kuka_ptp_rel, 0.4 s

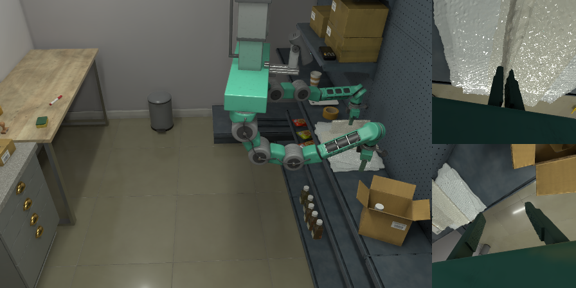R joints -4 28 39 55 127 159 133, 590 -134 1085, 5 26 -96, -18 -95 -27, 82. L joints 18 57 15 17 146 108 130, 644 443 935, 0 0 -100, 5 -100 0, 6. Torso joints 343. Base. Camera 67 -1665 2282, -11 79 -60, 99 14 0

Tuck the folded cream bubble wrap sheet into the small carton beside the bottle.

L: PTP_REL {A1 -0.04, A2 -0.33, A3 0.72, A4 0.06, A5 -0.31, A6 0.63, A7 -0.27}
L: GRIP(0.5)
